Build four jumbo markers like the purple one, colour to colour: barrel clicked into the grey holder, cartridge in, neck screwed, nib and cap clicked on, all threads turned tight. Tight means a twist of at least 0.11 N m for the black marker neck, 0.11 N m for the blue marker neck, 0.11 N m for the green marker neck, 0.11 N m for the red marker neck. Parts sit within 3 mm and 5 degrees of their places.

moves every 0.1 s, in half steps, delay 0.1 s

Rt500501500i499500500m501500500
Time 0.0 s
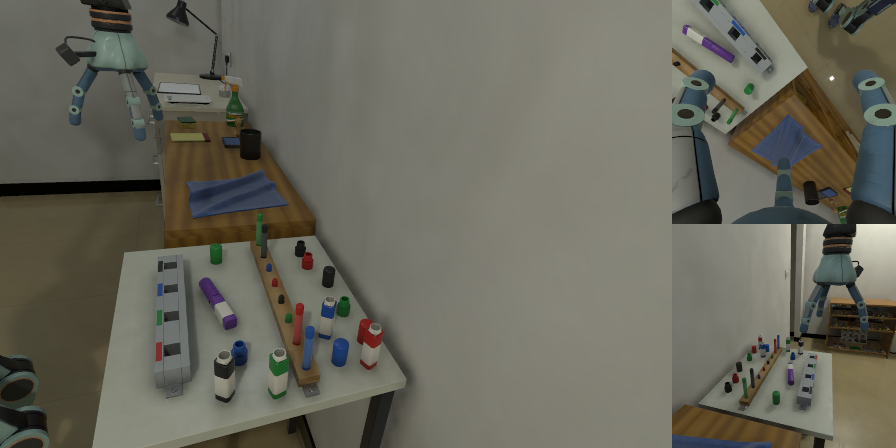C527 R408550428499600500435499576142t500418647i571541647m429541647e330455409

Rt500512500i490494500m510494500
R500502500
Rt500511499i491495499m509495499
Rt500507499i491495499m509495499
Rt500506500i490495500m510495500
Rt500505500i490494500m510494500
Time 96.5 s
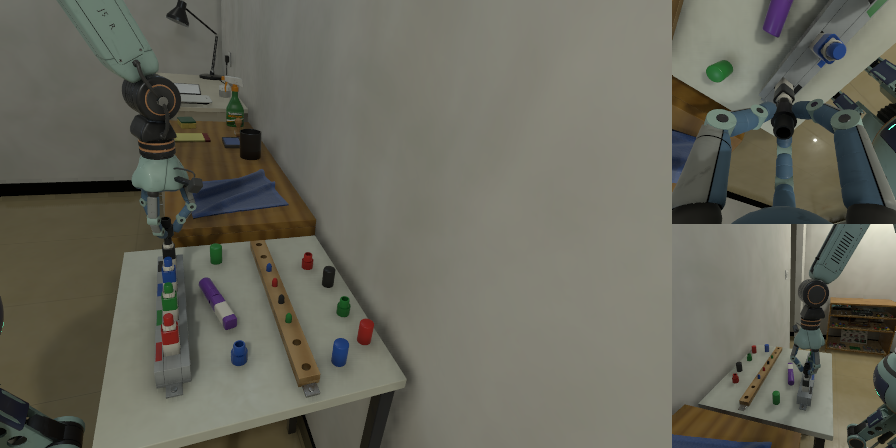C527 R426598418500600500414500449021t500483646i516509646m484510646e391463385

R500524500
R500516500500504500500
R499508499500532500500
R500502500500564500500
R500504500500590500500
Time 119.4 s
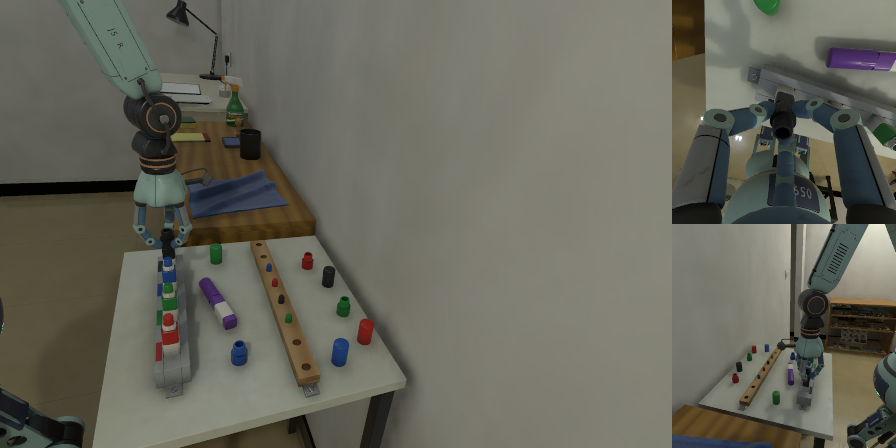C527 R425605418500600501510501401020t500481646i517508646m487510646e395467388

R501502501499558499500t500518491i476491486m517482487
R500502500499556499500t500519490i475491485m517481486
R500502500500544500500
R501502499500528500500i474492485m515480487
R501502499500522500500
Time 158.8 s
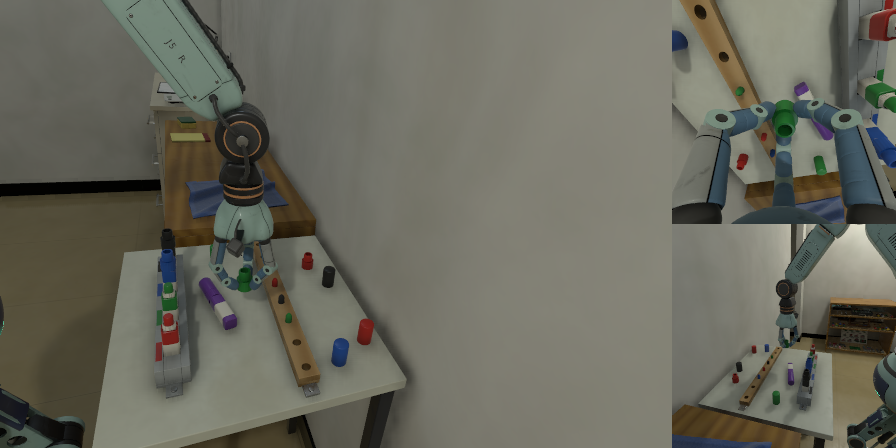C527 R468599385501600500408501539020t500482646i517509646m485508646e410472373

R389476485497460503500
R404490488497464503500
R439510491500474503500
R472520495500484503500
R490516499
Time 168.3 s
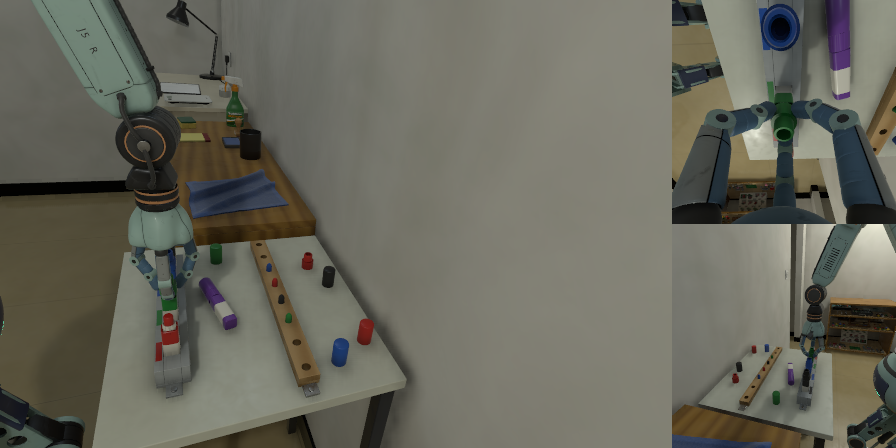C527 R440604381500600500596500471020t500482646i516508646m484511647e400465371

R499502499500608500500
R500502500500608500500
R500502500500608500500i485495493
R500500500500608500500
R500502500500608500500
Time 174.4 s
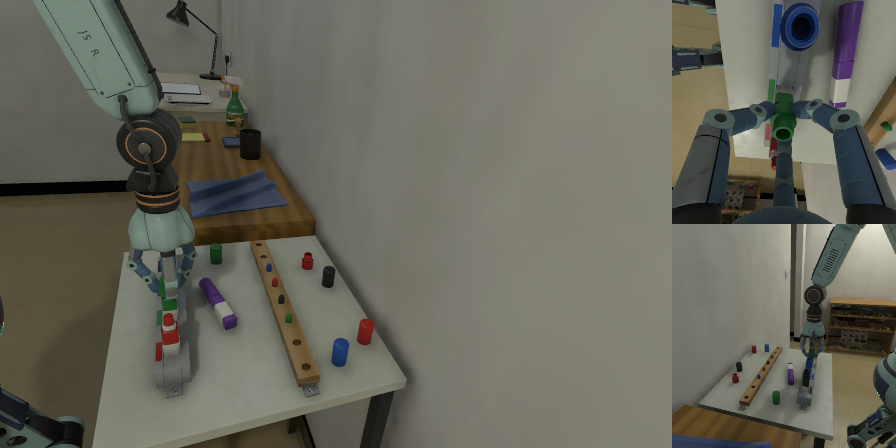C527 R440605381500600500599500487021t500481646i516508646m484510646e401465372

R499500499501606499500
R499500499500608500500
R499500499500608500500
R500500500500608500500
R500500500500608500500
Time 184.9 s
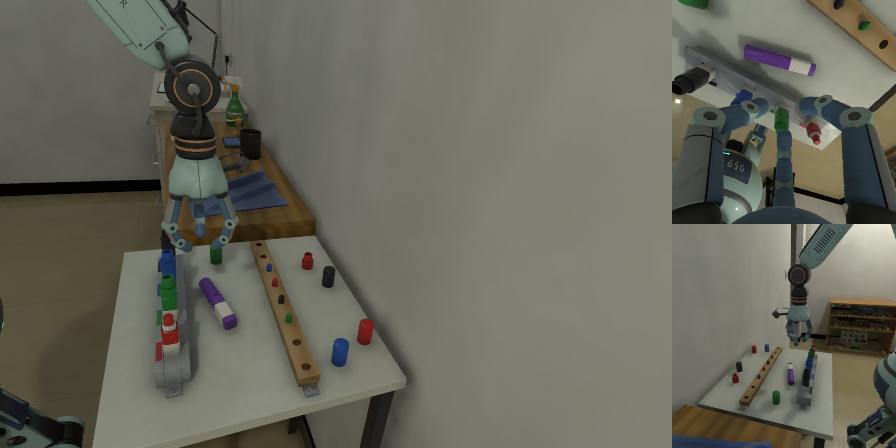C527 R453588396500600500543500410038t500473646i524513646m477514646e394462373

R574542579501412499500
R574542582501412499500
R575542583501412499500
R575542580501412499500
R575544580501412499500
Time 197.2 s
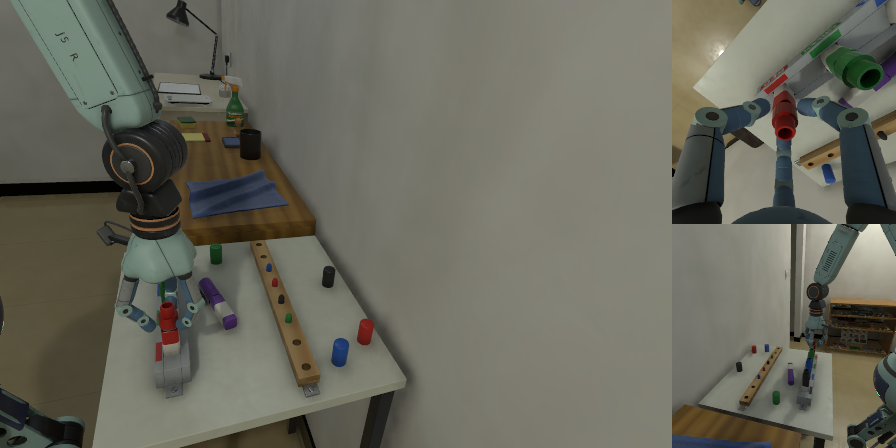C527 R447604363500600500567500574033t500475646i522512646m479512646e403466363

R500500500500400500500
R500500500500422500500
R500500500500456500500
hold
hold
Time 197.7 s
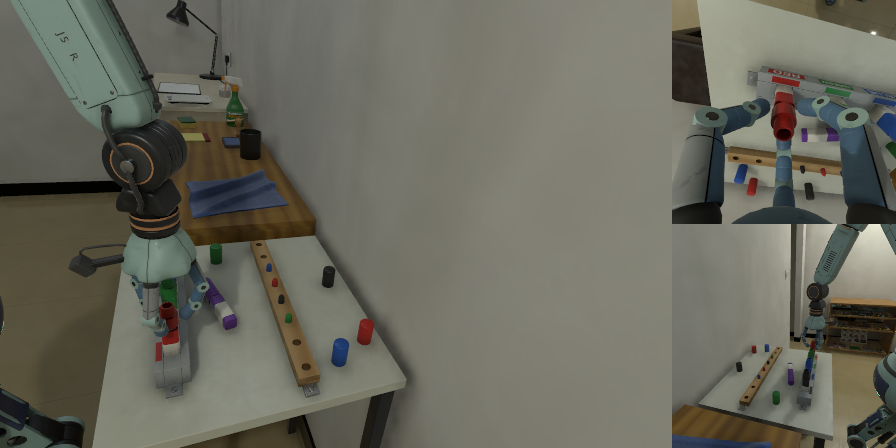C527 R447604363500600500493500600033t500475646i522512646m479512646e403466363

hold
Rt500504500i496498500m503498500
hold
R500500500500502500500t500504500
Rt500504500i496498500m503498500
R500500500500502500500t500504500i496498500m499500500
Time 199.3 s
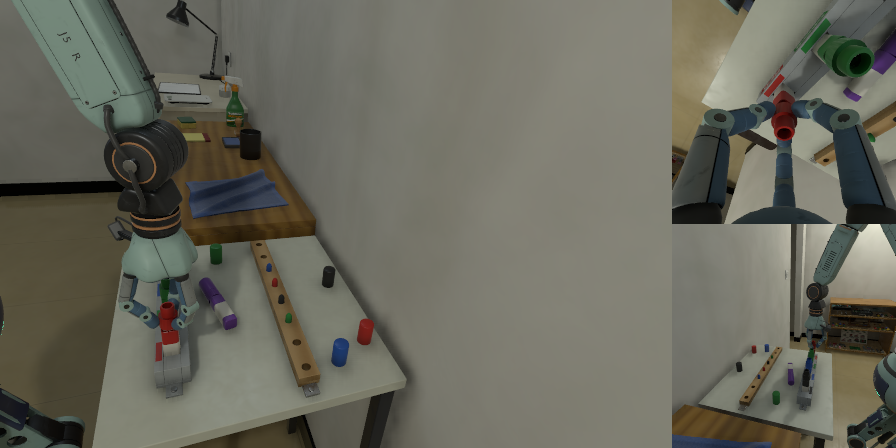C527 R447604363500600500591500543021t500481646i516508646m483510646e403466364

R500500500501608501500t500510496
R500500500501608499500
R500500500500608500500t500509496
R500500500500610500500
R500500500500608500500
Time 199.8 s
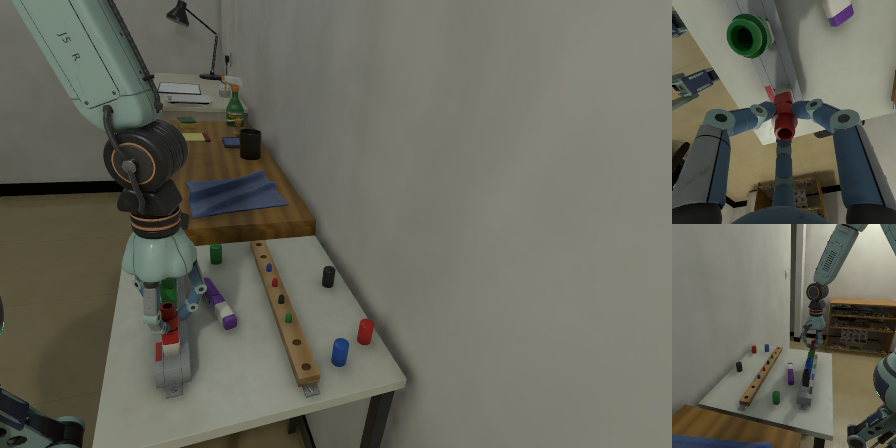C527 R447604363500600500583500444021t500482646i516509646m483510646e404466364

R499500499501608499500
R499500499501606499500
R500500500500608500500
R500500500500608500500
R500500500500608500500
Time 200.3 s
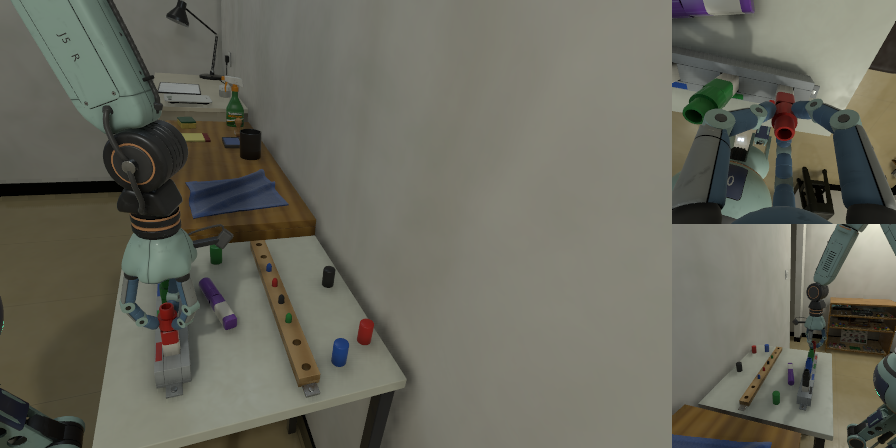C527 R447604363500600500495500400021t500482646i516509646m483509646e404466364

R500500500501608499500
R499500501501608499500
R499500501500606500500
R499500501501592501500
R500500500500572500500i487493493
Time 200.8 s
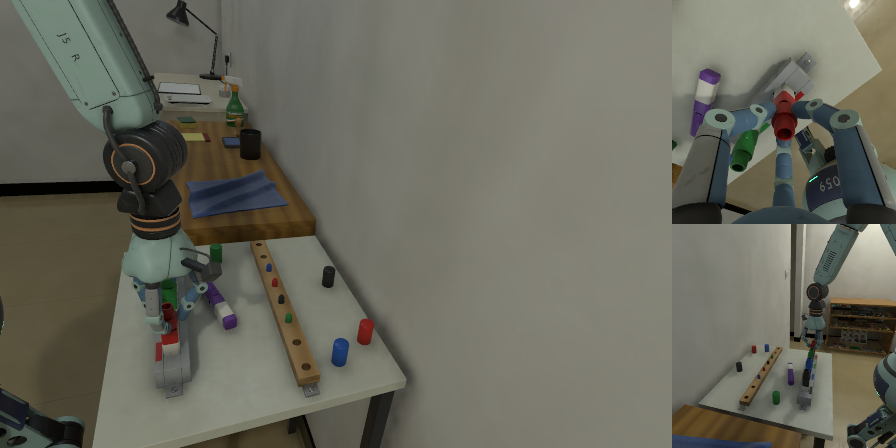C527 R447604363500600500412500452021t500482646i516509646m483509646e404466364

R500500500500542500500
hold
hold
R500500500500494500500t500507497i490495495m508494496
R500500500501484499500t500502499i497498499m503498499
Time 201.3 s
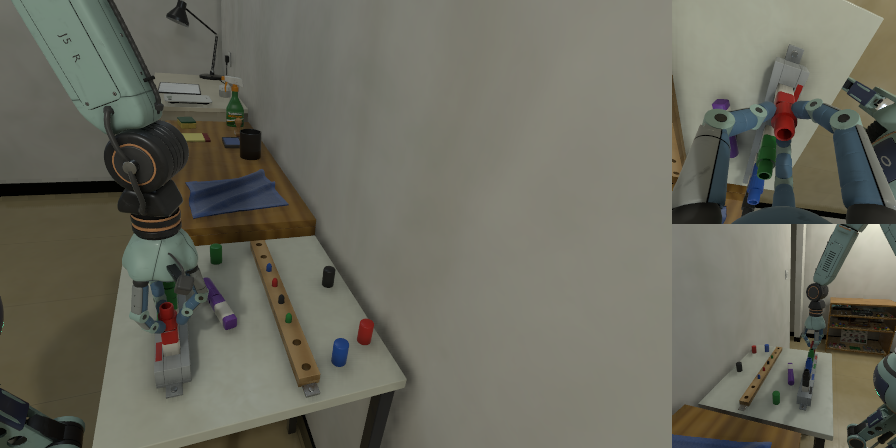C527 R447604363500600500401500484021t500482646i516508646m483509646e404466364

R500500500501462499500t500499500i501500500m499501500
R500500500500440500500t500497500i503501500m498502500
R500500500499418501500t500496500i504502500m497503500
R500500500500402500500i503501500
R500500500500394500500i503501500m499501500
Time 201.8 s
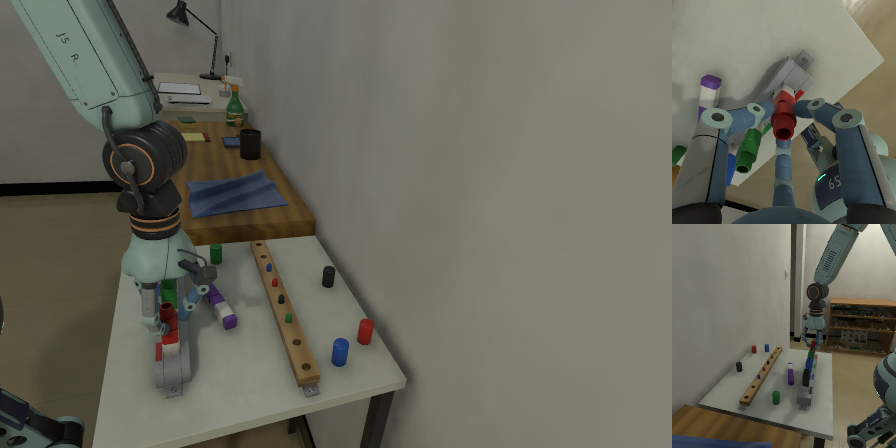C527 R447604363500600500418500443027t500479646i518510646m481511646e404466363

R500500500499392499500t500498500i502501500
R500500500499394499500m499500500
R500500500500392500500i501501500m499501500
R500500500499392501500
R500500500499394501500
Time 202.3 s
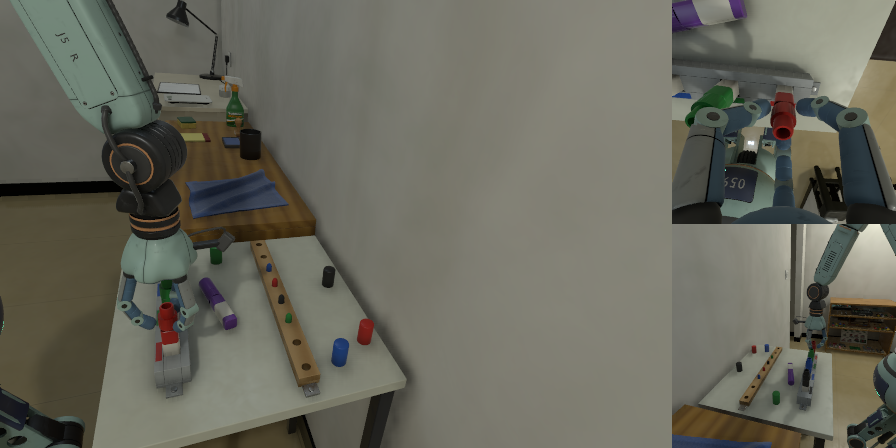C527 R447604363500600500506500400032t500476646i521511646m479512646e403466363

R500500500500392500500
R500500500500392500500
R500500500500392500500
R500500500500392500500
R500500500499392499500
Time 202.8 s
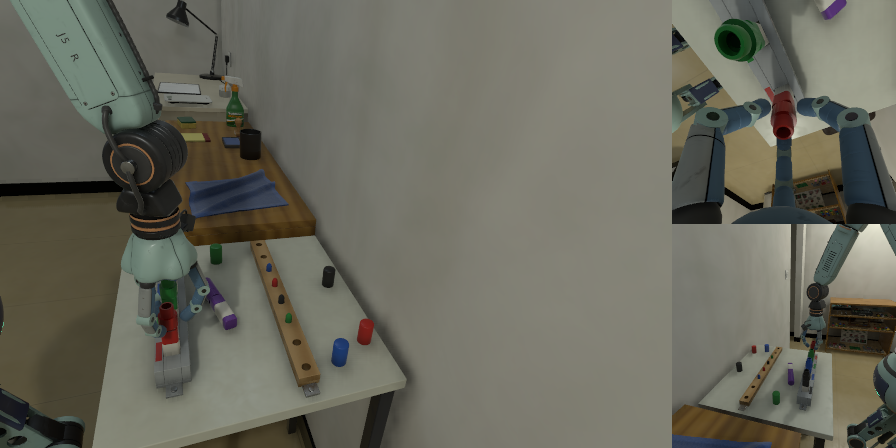C527 R447604363500600500587500452033t500476646i521512646m478513646e404466363

R500500500499392499500
R500500500499392501500
R500500500499394501500
R500500500500394500500
R500500500500392500500
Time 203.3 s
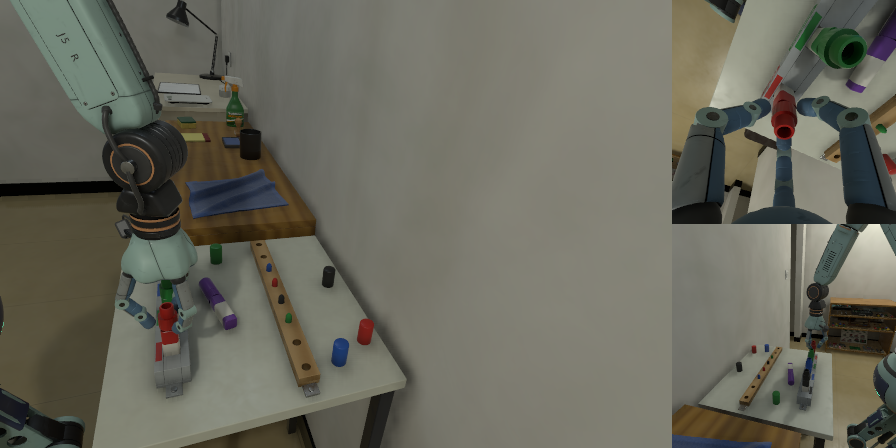C527 R447604363500600500587500549033t500476646i521512646m478513646e404466363

R500500500499392499500
R500500500499396499500
R500500500499410501500
R500500500499428501500
R500500500500458500500
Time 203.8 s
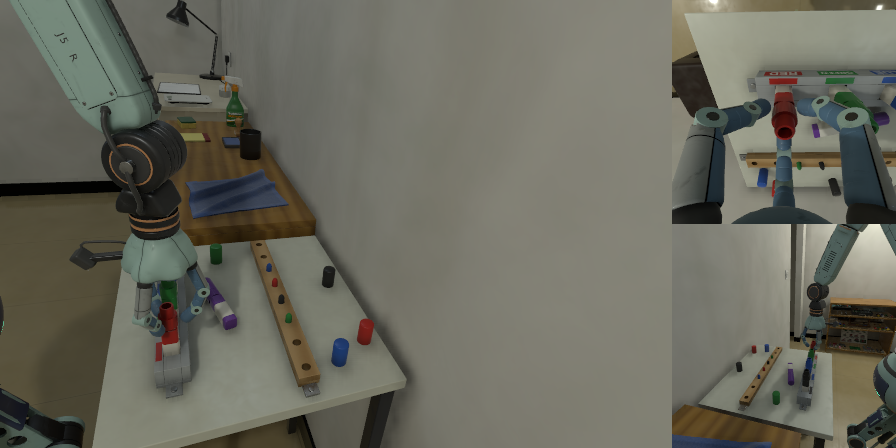C527 R447604363500600500509500600033t500476646i521512646m478513646e404466363

hold
hold
hold
Rt500504500i496499500m504498500
hold
R500500500500502500500t500504500i496498500
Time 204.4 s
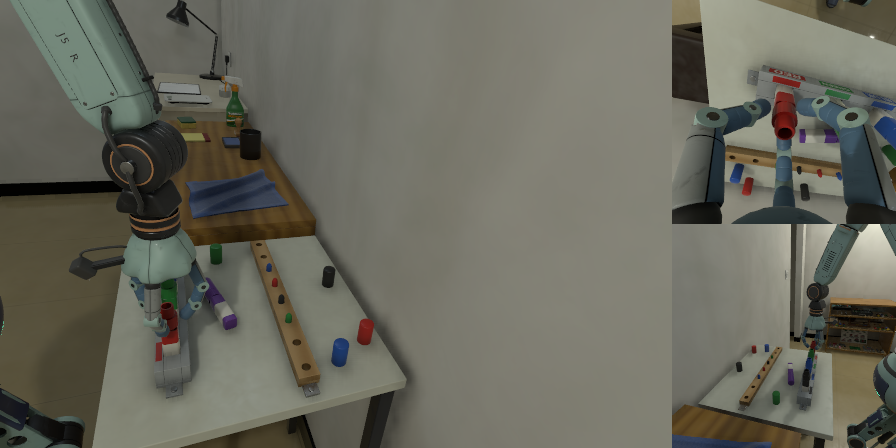C527 R447604363500600500491500600032t500476646i521512646m479512646e404466363

Rt500504500i497498500m504498500
R500500500500502500500t500504500i497498500m504498500
R500500500500506500500t500499500i501500500m504498500
R500502500500528500500t500502499i497498499m503498499
R500502500500556500500t500506497i491495496m507495496
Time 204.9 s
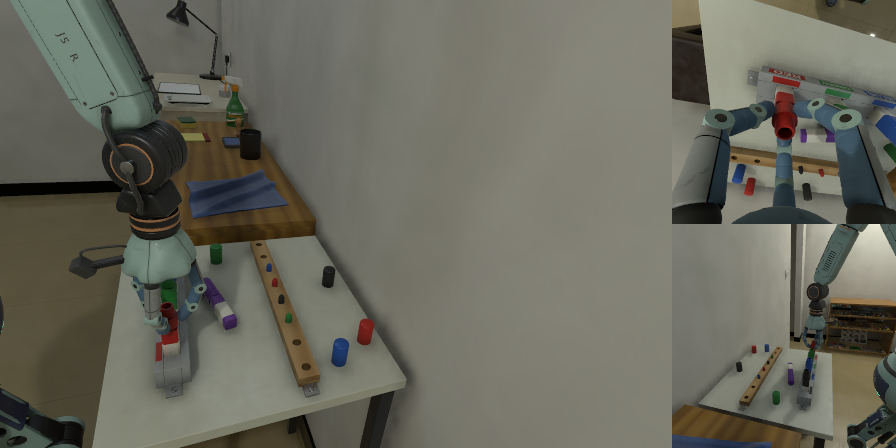C527 R447604363500600500494500600024t500481647i518510647m483510647e403466363

R500502500500580500500t500508497i490495495m509494495
R500500500500598500500
R500500500500608500500i490496495
R500500500501608499500t500508497i489495495m510493495
R500500500501606499500t500509496i488494494m511492494
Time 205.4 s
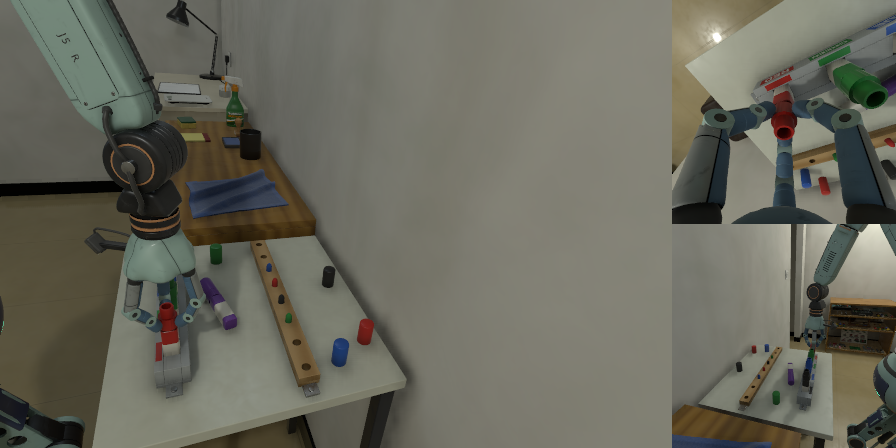C527 R447604363500600500566500575021t500481646i517509646m485510646e404466364

R500500500501608501500t500510496i487494494
R501500501501608501500m512492493
R500500500501608499500
R500500500501606499500
R500500500501608501500
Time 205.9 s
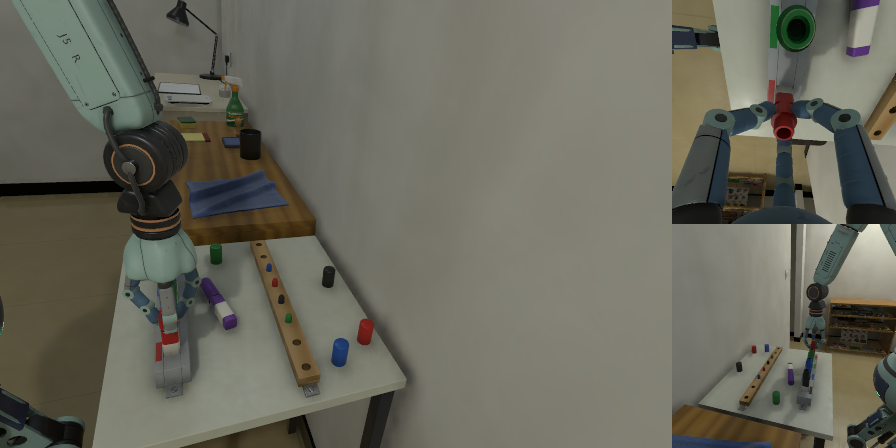C527 R447604363500600500599500484021t500482646i516508646m485510646e404466364

R500500500501610501500
R500500500501608499500
R500500500501606499500
R500500500500608500500
R500500500500610500500
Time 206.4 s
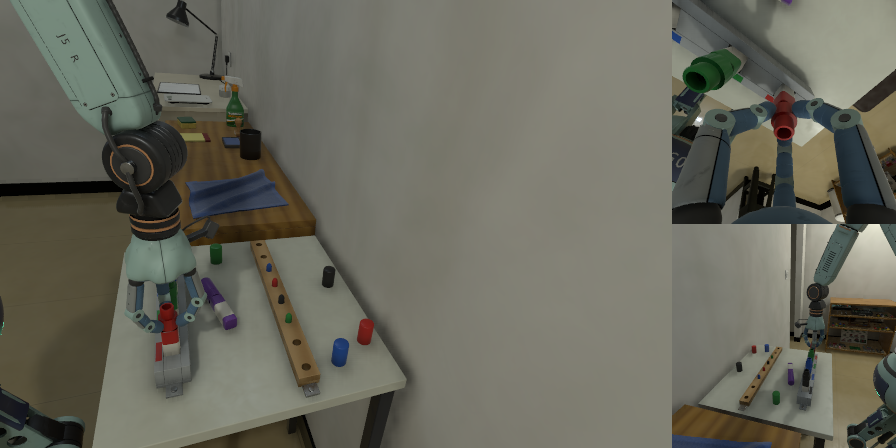C527 R447604363500600500538500408021t500482646i517508646m485510646e404466363

R500500500500610500500i487495494
R500500500501606499500
R500500500501606499500
R500500500501608501500
R500500500501604501500
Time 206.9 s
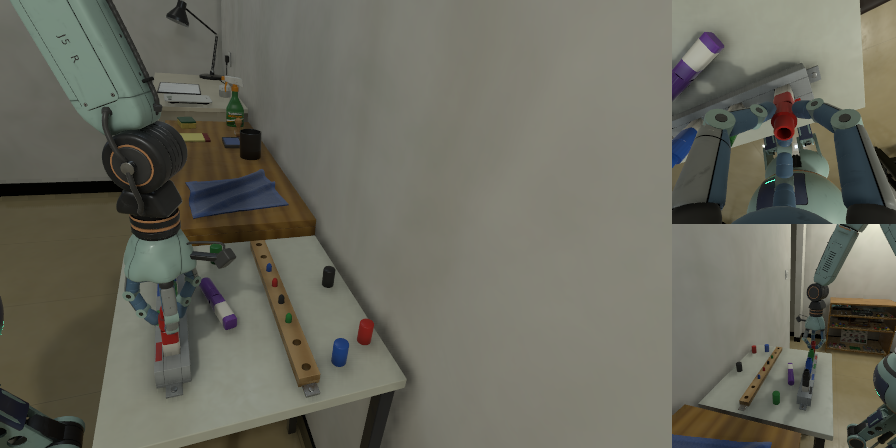C527 R447604363500600500440500420021t500482646i516509646m485510646e404466363

R500500500500592500500
R500500500500574500500
R500500500500540500500
R500500500500514500500
hold
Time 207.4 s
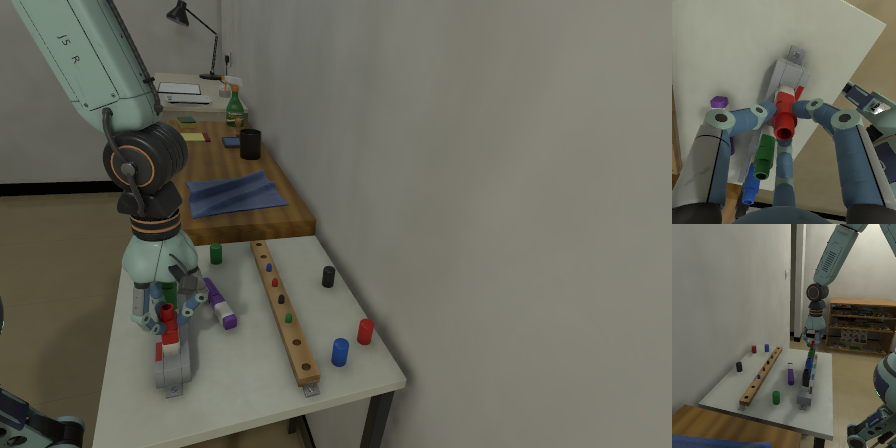C527 R447604363500600500402500481020t500482646i516509646m485510646e404466363

Ri486496494m511492494
R500500500500498500500t500507497i490497496m509494496
R499500501500494500500t500502499i497499499m503498499
R497500500499484499500t500499500i501500500m499501500
R499500499499460499500t500497500i503501500m498502500
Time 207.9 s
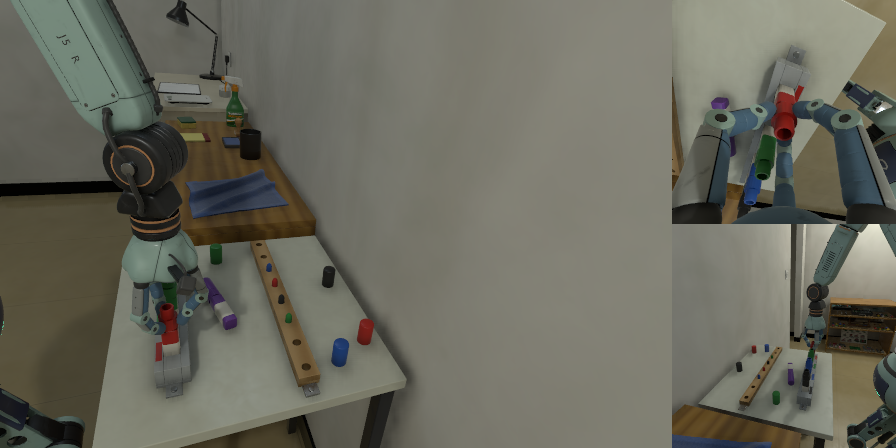C527 R447604363500600500402500480021t500482646i516509646m484510646e404466363

R500500500499436501500t500496500i504502500m497503500
R500502500499412501500
R500500500500396500500i502501500
R500500500500390500500t500498500i501501500m498500500
R500500500499386501500i501501500
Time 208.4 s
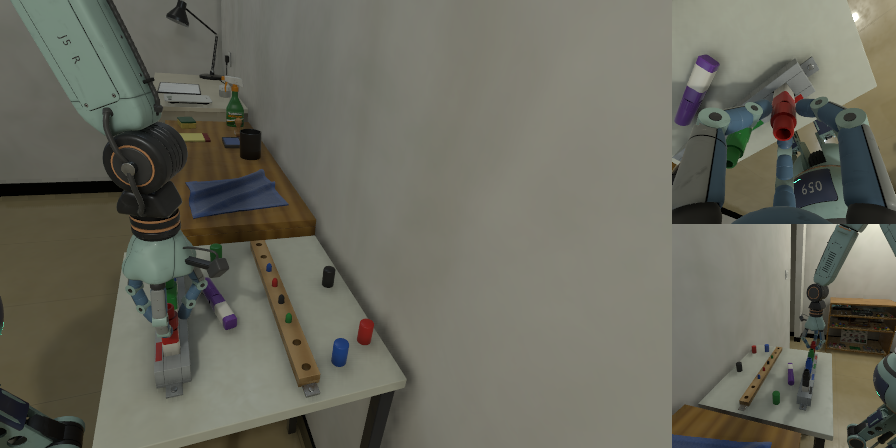C527 R447604363500600500436500423030t500477646i520511646m480512647e404466364

R500500500499386501500
R500500500500384500500m499500500
R500500500500386500500
R500500500499386499500
R500500500499388499500
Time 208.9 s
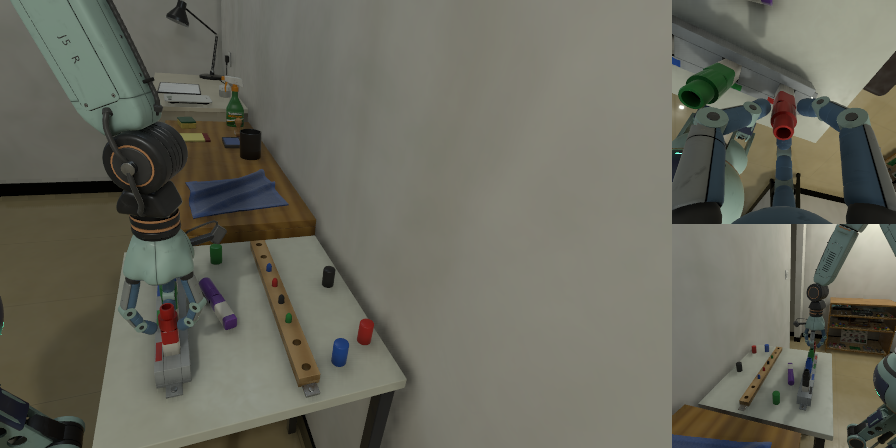C527 R447604363500600500538500408033t500476646i521512646m479512647e404466364

R500500500499386501500
R500500500499386501500
R500500500499386501500
R500500500499384501500
R500500500500386500500
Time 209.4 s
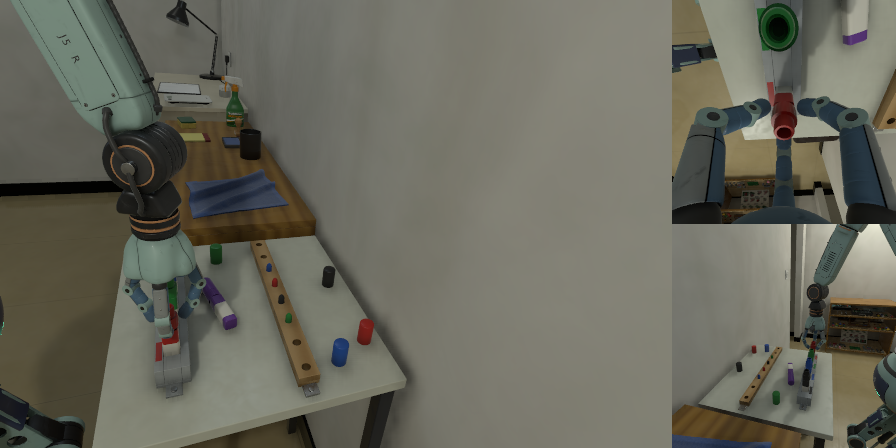C527 R447604363500600500599500490033t500476646i521512646m479512647e404466364

R500500500500386500500
R500500500499386501500
R500500500497386500500
R500500500499386499500
R500500500500388500500
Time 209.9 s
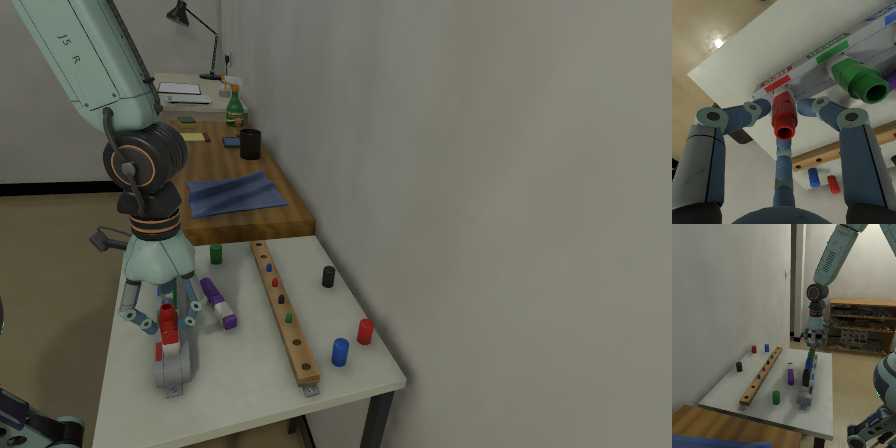C527 R447604363500600500555500583033t500476646i521512646m479512647e404466364

R500500500499386501500
R500500500499386501500
R500500500500390500500
R500500500500402500500
R500500500500424500500
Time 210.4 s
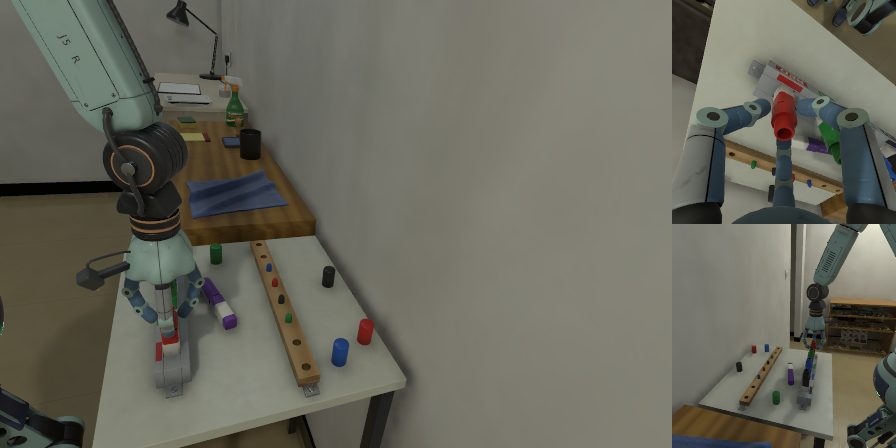C527 R447604363500600500453500588033t500476646i521512646m479512647e404466363

R500500500500458500500
R500500500499486499500
hold
hold
Rt500504500i497498500m504497500
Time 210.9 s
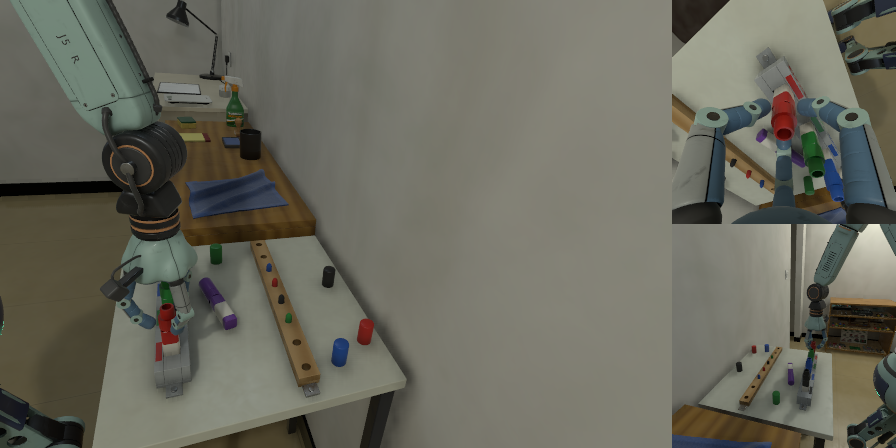C527 R447604363500600500425500566033t500476646i521512646m479512647e404466364

R500500500500502500500
Rt500504500i497498500m505498500
R500500500500502500500t500504500i496498500m505498500
Rt500504500m501500499
R500500500501506501500t500502500i496498500m500500499
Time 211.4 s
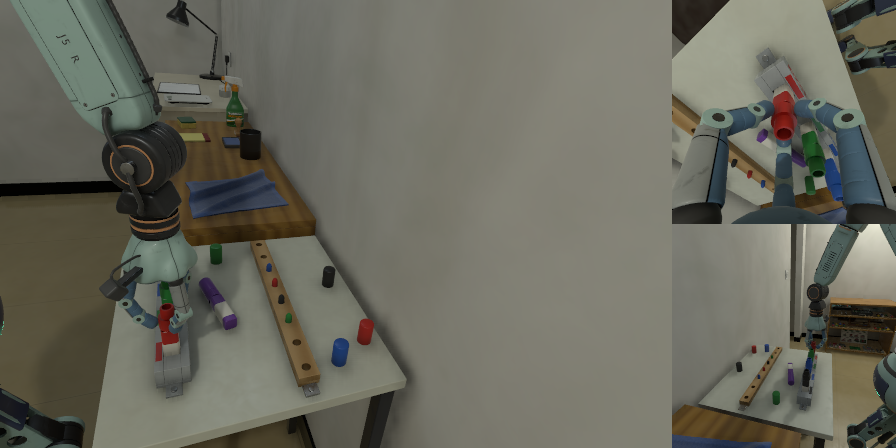C527 R447604363500600500426500567025t500480646i518510646m483510647e404466364

R500500500501530501500t500506497i492495496m510494495
R500500500500560500500t500512494i485492492m518490491
R500500500500586500500t500513493i484491490m519489490
R500500500500604500500m517489491
R500500500500614500500t500513493i483491490m517488490
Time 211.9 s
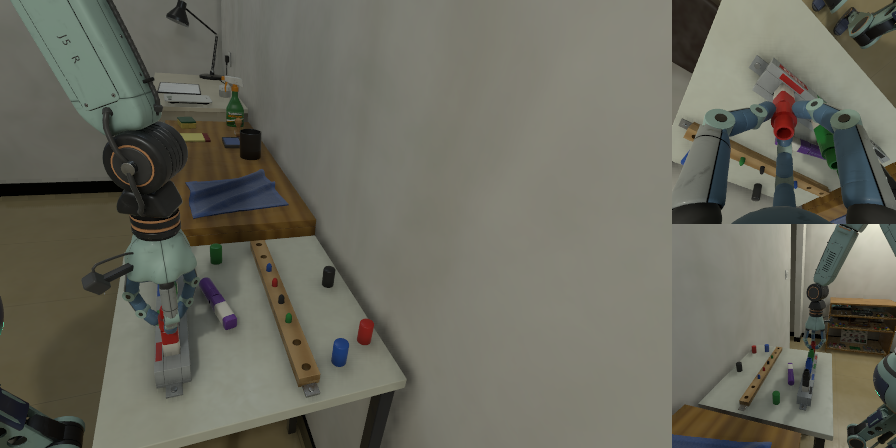C527 R447604363500600500458500591020t500482646i516509646m485510646e404466363

R500500500501614499500t500515493i481490489m519487489
R500500500503614500500t500517492i479489487m521486487
R500500500501616501500t500518491i478488486m522485486
R500500500501614501500
R500500500501616499500
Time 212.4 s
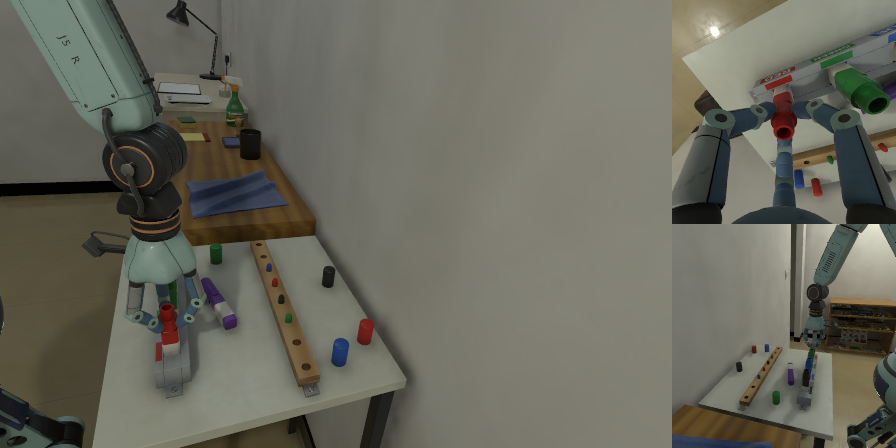C527 R447605363500600500561500579020t500482646i516509646m485510646e404466363

R500500500501618499500
R499500501501616501500
R500500500501614501500
R500500500500614500500
R500500500501614499500
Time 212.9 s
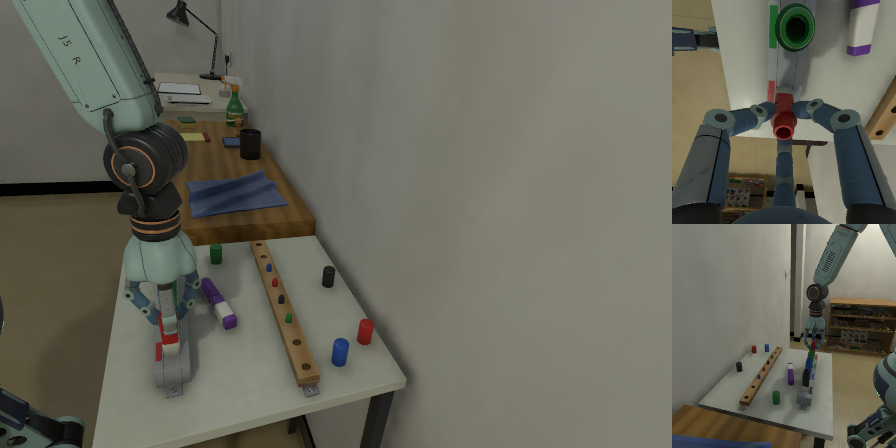C527 R447605363500600500598500482019t500482646i516509646m485509646e404466363

R500500500501614499500
R500500500501614499500
R500500500501606501500i478489486m520484486
R500500500501574501500
R500500500500544500500
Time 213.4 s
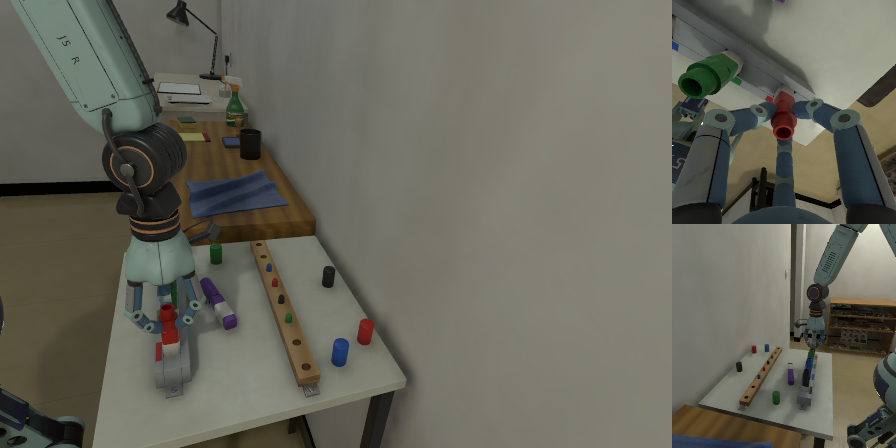C527 R447605363500600500532500405019t500482646i516509646m485509646e404467363

R500500500500538500500t500515492i481490489m518486489
R500500500500550500500t500512494i485492492m514489492
R500500500501558499500
R500500500501560499500t500513494
R500500500500558500500t500514493i483493491m515487490
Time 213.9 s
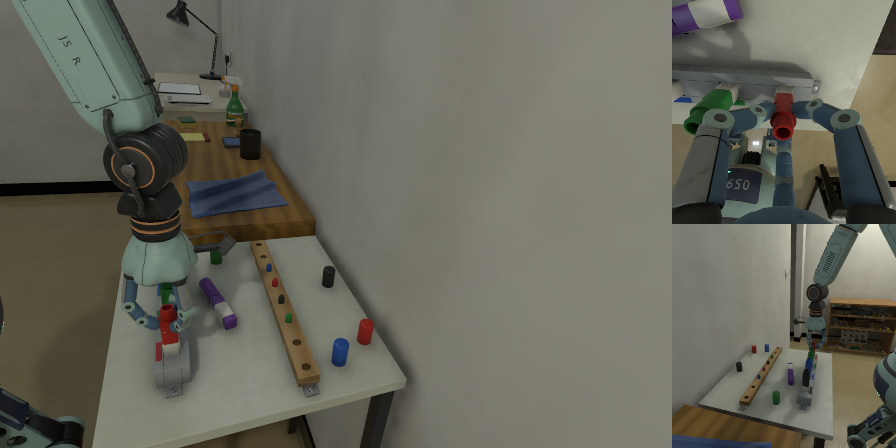C527 R447605363500600500485500401020t500482646i516508646m485509646e404466363

R500500500500556500500t500516492i480492489m517485489
R500500500500544500500t500518491i477491487m518483487
R500500500500528500500i476492486m519481486
R500500500500522500500m518481486
R500500500500500500500i475493486
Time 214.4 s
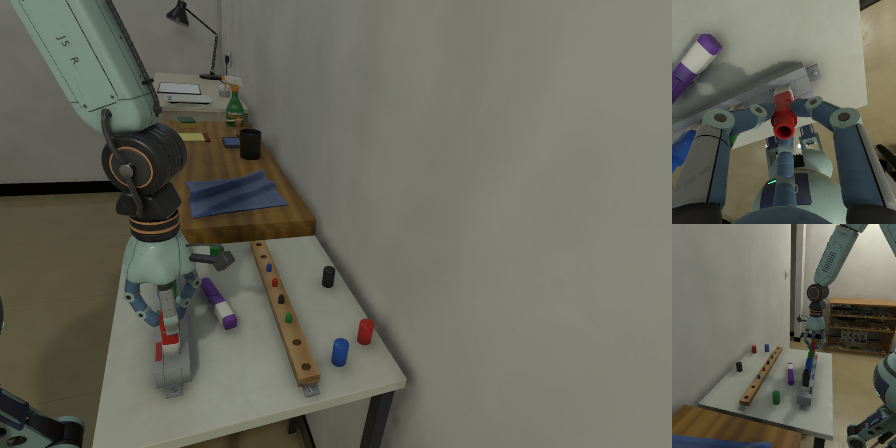C527 R447605363500600500444500417020t500482646i517506646m487510646e404466363

R500500500500490500500
Rm517480487
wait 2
Rt500517492i479491488m518485488
R500500500500500500500t500508497i489497496m508492496
R500498500t500499500i500501500m499500500
R500494500500502500500t500497500i502501500m497501500
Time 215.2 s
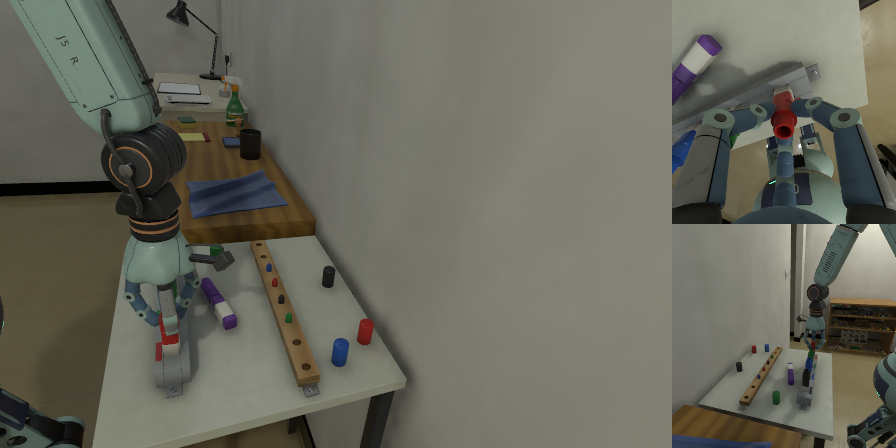C527 R447605363500600501445501416020t500481646i517507646m486510646e404466363

R500484500t500496500i503502500m496502500
R501470501500500500500t500496499i503502499m496501499
R504446504500492500500t500498500
R512430511500486500500t500498500i501502500m496501500
R533436535500480500500i501503501
